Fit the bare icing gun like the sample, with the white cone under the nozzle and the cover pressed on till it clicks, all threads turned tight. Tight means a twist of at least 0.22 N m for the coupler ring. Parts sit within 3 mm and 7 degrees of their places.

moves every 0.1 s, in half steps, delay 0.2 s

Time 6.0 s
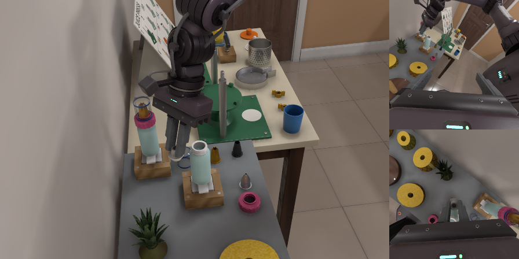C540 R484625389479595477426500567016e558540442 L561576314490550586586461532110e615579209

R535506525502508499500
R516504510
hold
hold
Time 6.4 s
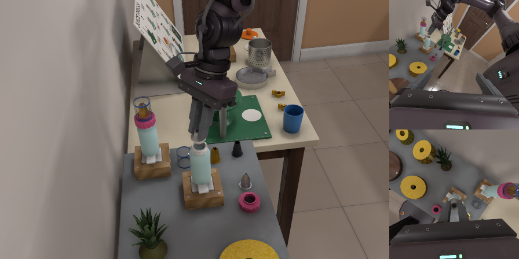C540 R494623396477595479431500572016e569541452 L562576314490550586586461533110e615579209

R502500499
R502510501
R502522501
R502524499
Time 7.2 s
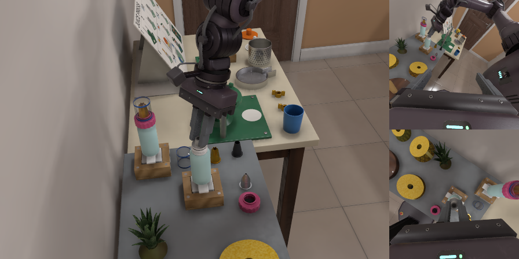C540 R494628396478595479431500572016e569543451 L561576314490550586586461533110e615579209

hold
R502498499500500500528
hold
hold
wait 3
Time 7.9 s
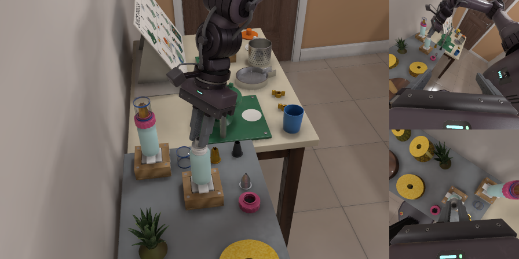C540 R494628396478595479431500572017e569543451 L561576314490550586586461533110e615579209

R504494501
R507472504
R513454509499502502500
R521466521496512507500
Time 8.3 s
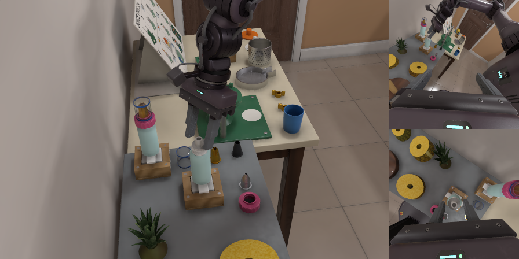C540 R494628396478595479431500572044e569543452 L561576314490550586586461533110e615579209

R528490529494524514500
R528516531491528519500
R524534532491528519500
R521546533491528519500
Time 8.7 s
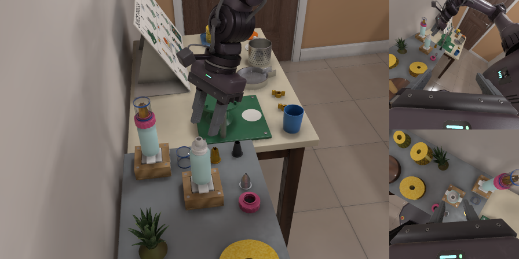C540 R498622400470593479438498578044e579546457 L561576314490550586586461532110e615579209

R518548532491528519500
R519550534491528519500
R517552535492528521500
R516556537492528521500e539502505
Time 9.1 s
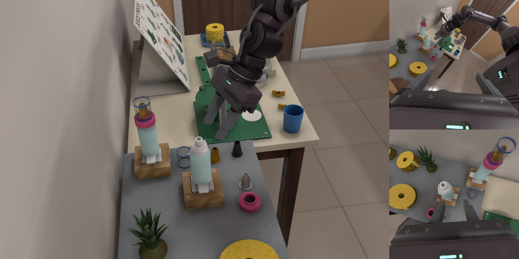C540 R502631408452586481457496590044e595554463 L561576314490550586586461533110e615579209

R514556540491528519500e520490502
R512558540493528519500e496488501
R510558541493528519500e477490499 L501500498
R508548533493522517500
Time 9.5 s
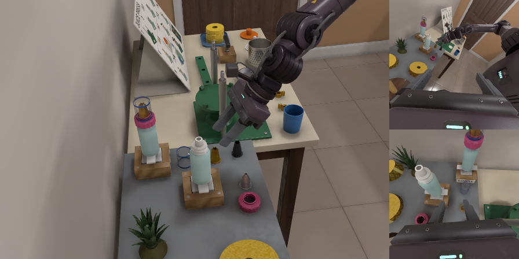C540 R505644416437577488478497598044e604555464 L562576314490550586586461533110e615579209

R506534525496516514500
R504516511498510507500
R502502501
hold
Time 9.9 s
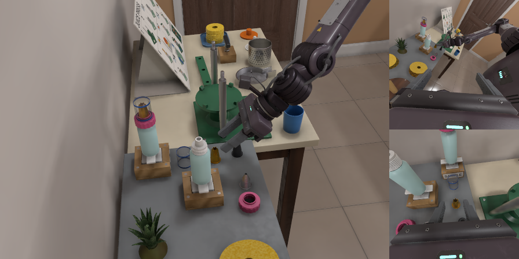C540 R507655424427568497496500600044e599554463 L561576314490550586586461533110e615579209

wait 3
R501498498
hold
R501498498
hold
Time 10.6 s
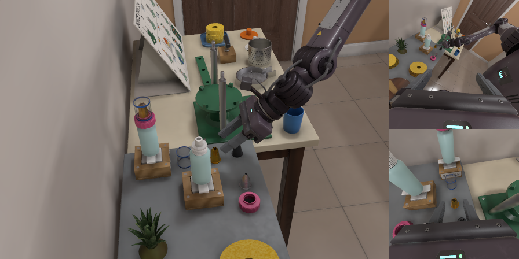C540 R507656424426568498497500600044e599554463 L561576314490550586586461533110e615579209

hold
R491512499
R483528499501500502500
R479534498
R479534498e459518488
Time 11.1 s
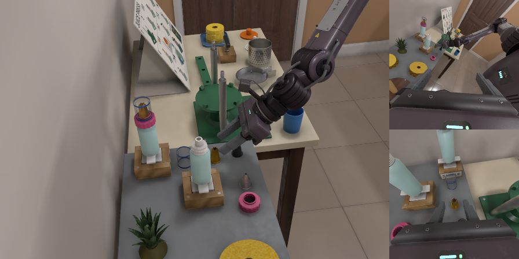C540 R505658424426567498497500600044e597555463 L562576314490550586586461533110e615579209

R485526498e471520488
R491518499
R498508499
R499500498
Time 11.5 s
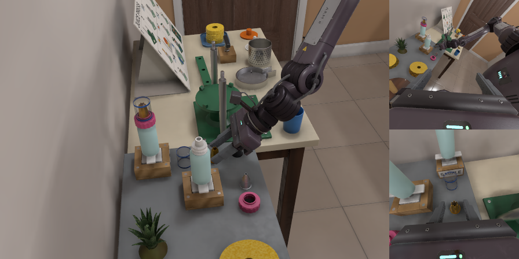C540 R501665424426567498497500600044e588558461 L561576314490550586586461533110e615579209

hold
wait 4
R502498501
hold
hold
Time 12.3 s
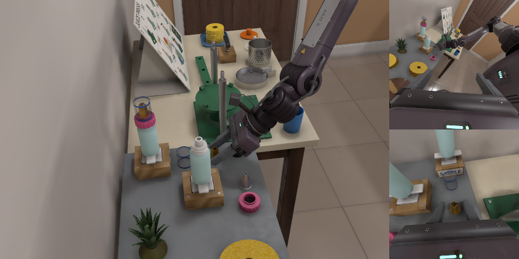C540 R500665424426567498497500600044e586559460 L561576314490550586586461533110e615579209

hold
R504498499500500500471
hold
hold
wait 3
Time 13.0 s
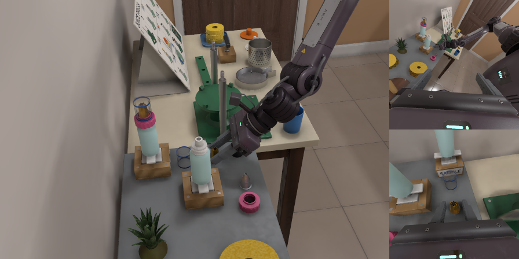C540 R501665424426567498497500600032e587559460 L561576314490550586586461533110e615579209

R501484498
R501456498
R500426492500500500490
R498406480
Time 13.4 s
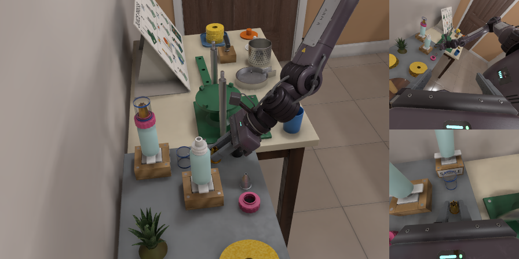C540 R501664424426567498497500600023e587558460 L561576314490550586586461533110e615579209

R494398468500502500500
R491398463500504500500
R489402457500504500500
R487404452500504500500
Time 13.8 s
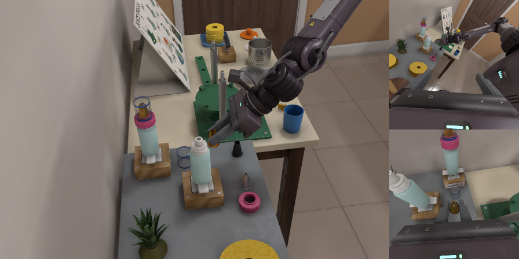C540 R500645420426567498498500600024e598553463 L562576314490550586586461532110e615579209

R485412444500506500500
R481422432500506500500
R479448431500506500500
R482484441500508500500
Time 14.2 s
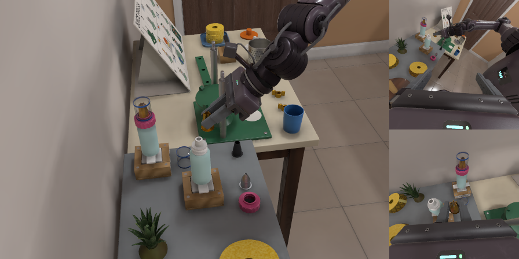C540 R497625409426567501501500600023e598552463 L561576314490550586586461533110e615579209

R488504460
R497506482
hold
hold
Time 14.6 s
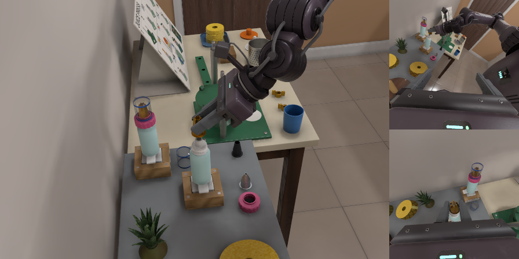C540 R492619397426567504506500600023e583554459 L561576314490550586586461533110e615579209

hold
hold
R501500498
R501500498
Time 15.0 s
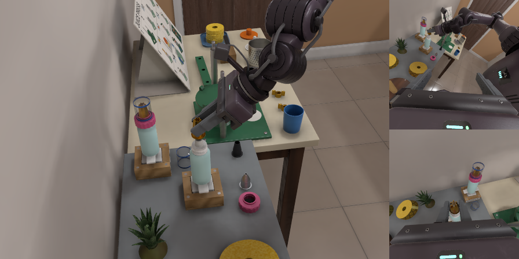C540 R492619397426567504506501600023e582554459 L562576314490550586586461533110e615579209

R502500499
hold
hold
R502498499
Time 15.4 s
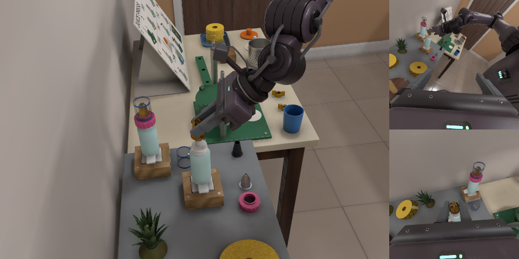C540 R492619396426567504506500600023e582554459 L561576314490550586586461533110e615579209

R502502499
R502514499
R504528499
R504528499
R504520501
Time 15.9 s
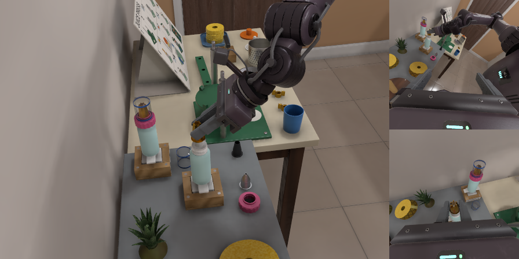C540 R492622396426567504506500600023e582554459 L561576314490550586586461533110e615579209

R502510501
hold
R502500499
hold
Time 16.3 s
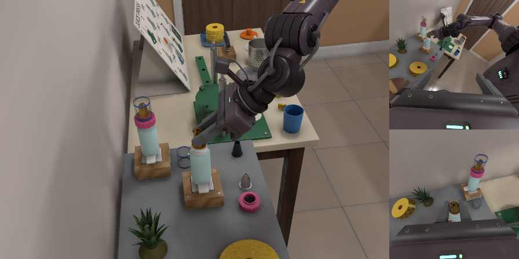C540 R492626396426567504506500600023e582555459 L561576314490550586586461533110e615579209

R502500499502500499522
hold
hold
hold
hold
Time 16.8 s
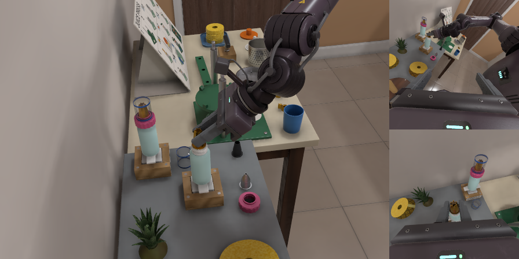C540 R492626396426567505506500600023e581555459 L561576314490550586586461533110e615579209

hold
hold
hold
R506494498
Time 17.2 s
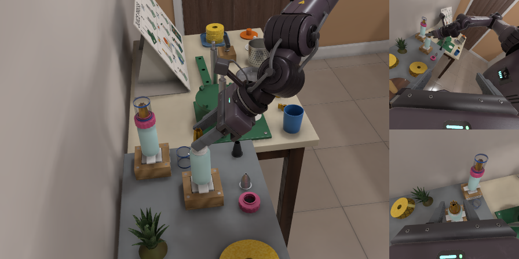C540 R492626396426567505506500600045e581555458 L561576314490550586586461533110e615579209

R516476499
R531462499499498498522
R539476497503490489500
R538496493507482481500
R531518493509480476500
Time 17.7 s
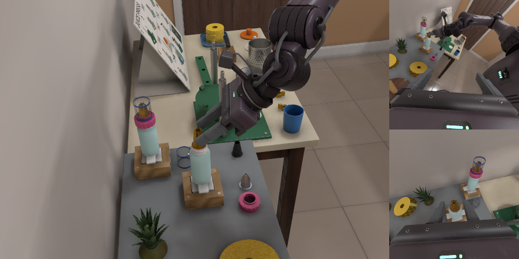C540 R495622396427568504505500600045e584554460 L561576314490550586586461533110e615579209

R525534494509478474500
R523542493509478474500
R523542493509478476500
R525542492508478477500e474496489
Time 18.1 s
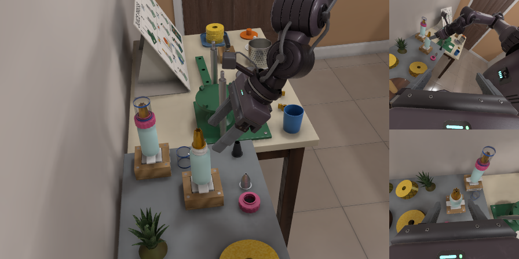C540 R502625395439579498490494599067e584554459 L561576314490550586586461533110e615579209

R527544492507478475500
R526544490509478474500
R528548489509478474500
R526548488508478477500
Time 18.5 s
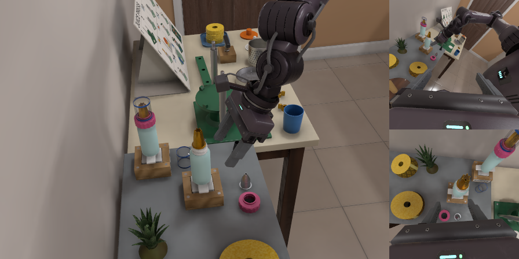C540 R507635393455589494472492596067e578553457 L561576314490550586586461533110e615579209

R528550487508478477500
R528550487509478476500
R529552487509478474500
R528552487507478475500
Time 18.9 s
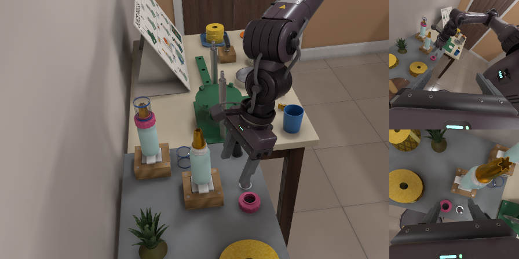C540 R512646391474596494454493589067e570555453 L561576314490550586586461533110e615579209

R528550487508478477500
R524540489507482481500
R519530492505488488500
R509514495503494495500
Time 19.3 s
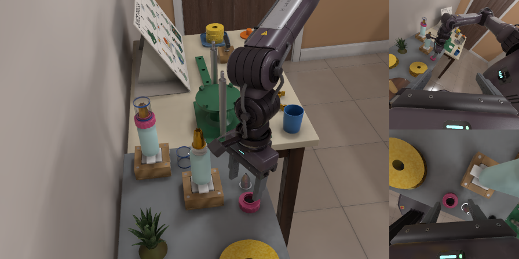C540 R518658388494600498439498579067e560559446 L561576314490550586586461533110e615579209

R504502499
R502498499500500500500
hold
R502502499
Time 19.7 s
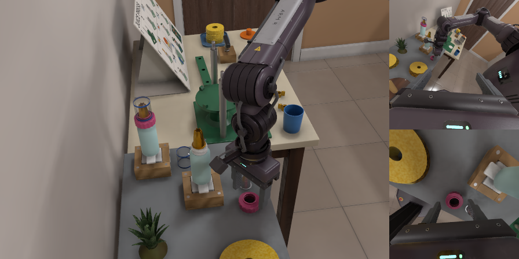C540 R520662387500600500434500575067e557560442 L561576314490550586586461533110e616579209

R502516501
R502530501e490506488
R500532500
R499524498500500500500
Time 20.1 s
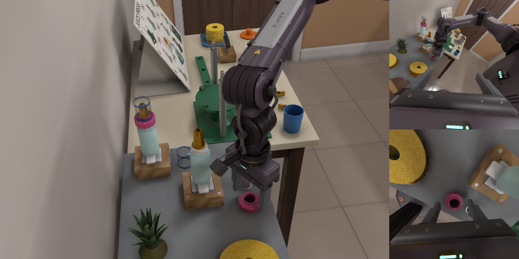C540 R521665387500600500434500575067e557561442 L561576314490550586586461533110e616579209

R502512501
R502502501
hold
hold
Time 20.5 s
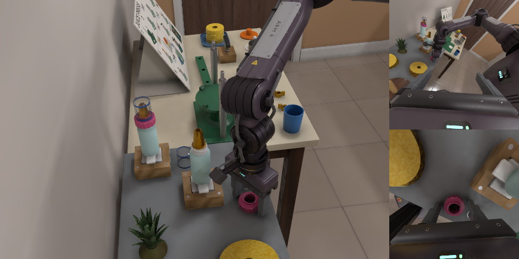C540 R520669387500600500434500575067e555562440 L561576314490550586586461533110e616579209

hold
hold
R502498499
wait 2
R502498501500500500471
hold
R502498499
hold
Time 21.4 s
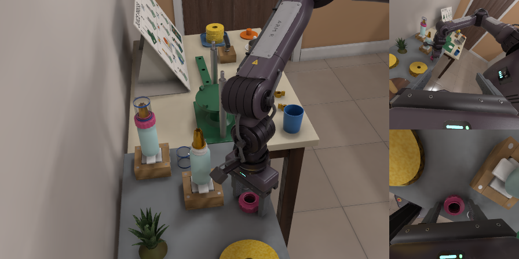C540 R521669387500600500434500575067e556562440 L561576314490550586586461533110e616579209

hold
hold
R502484501
R501458502
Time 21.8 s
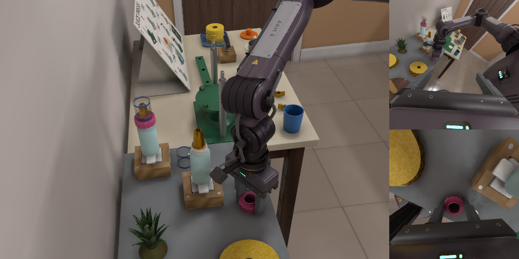C540 R521669387500600500434500575047e556562440 L561576314490550586586461533110e616579209

R497430503
R494410508500498500500
R490400514500496500500
R486398517500496500500e508456512
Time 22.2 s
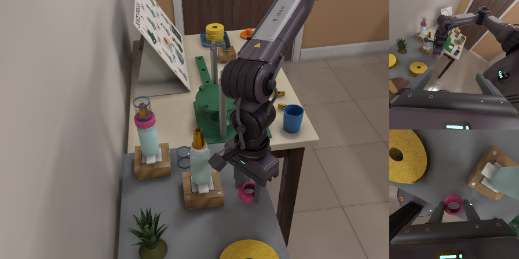C540 R520658387500600500434500575047e557559442 L561576314490550586586461532110e616579209

R481400518502496499500e503442503 Le498502501
R474402518502494499500e502432499
R468404518499494498500e500434492
R460406519499494498500e498432486
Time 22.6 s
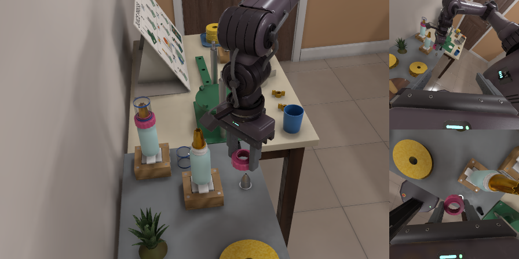C540 R516636391499600500431500573047e560549446 L561576314490550586586461533110e616579209

R446422516500492500500e487432471
R427444516502490501500e471444454
R426476512502490501500e465470454
R443510505500494500500e468496464
